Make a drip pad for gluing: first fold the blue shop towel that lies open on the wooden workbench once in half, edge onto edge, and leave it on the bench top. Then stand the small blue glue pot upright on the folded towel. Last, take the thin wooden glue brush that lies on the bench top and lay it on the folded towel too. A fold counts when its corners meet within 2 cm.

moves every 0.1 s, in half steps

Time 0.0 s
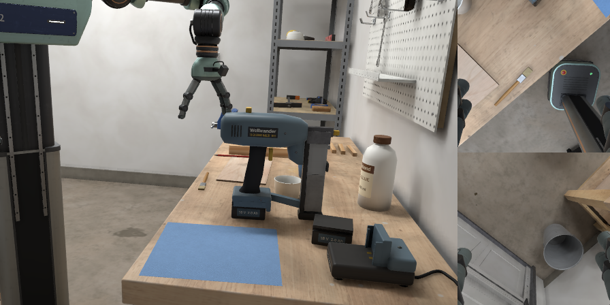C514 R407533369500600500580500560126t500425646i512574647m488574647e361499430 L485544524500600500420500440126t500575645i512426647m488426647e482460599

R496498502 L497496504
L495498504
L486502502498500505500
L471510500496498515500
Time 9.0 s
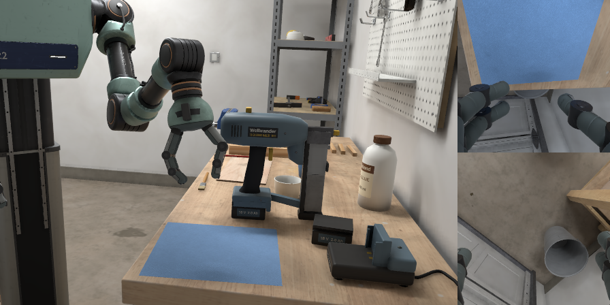C514 R407555369500600500580500560126t500425646i512574647m488574647e361521430 L487562436518594471598479494050t500534646i512467646m488467646e435544510

L498498501
L506514504506498504500
L517544508513498509500
L527572511520498515500
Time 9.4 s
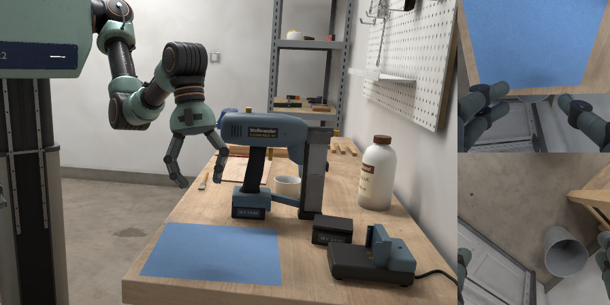C514 R406555369500600500580500560126t500425646i512574647m488574647e361521430 L488566437515596476598483494050t500534646i512467646m488467646e437543510

L532588512524498518500
L532588512524498518500
L527584511520500515500
L523582511518500514500
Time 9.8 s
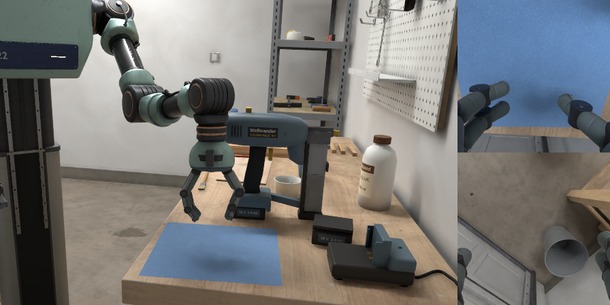C514 R407555369500600500580500560126t500425646i512574647m488574647e361521430 L495585439503600493600497493050t500534646i512467646m488467646e447536508

L517574508513500509500
L510562507510500507500
L503546505
L500528504
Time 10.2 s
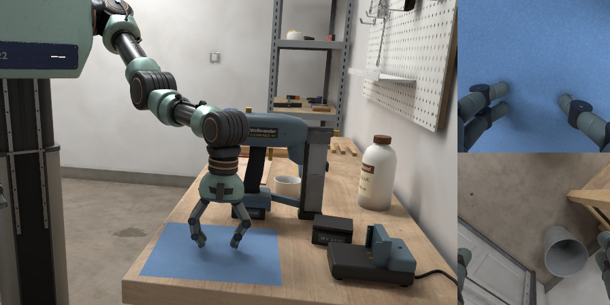C514 R407555369500600500580500560126t500425646i512574647m488574647e361521430 L498599440497600501600503493050t500534646i512467646m488467646e452528504

L498512505
L494510507501500502500
hold
Lt500502501
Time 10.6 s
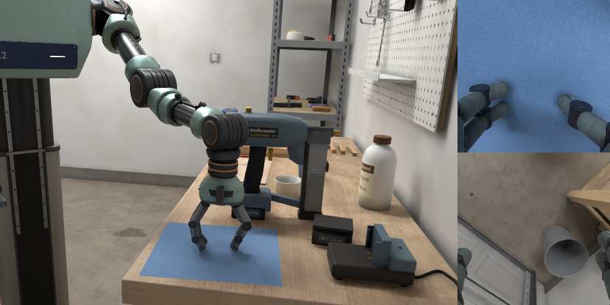C514 R406555369500600500580500560126t500425646i512574647m488574647e361521430 L498600440498600500600502493049t500533645i512467646m488467646e453527503

Lt500496501i500505500m500505500
hold
Lt500496500
Lt500495500i500505500m500505500
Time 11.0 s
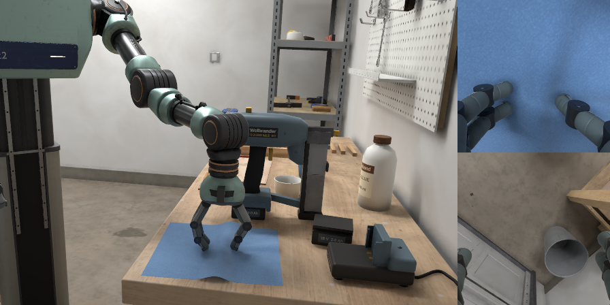C514 R406555369500600500580500560126t500425646i512574647m488574647e361521430 L498599440499600500600501493043t500531645i512471646m488471646e453527503

L492510506i500505500m500505500
Lt500501500
Lt500501500i500505500m500505500
Li500504500m500505500
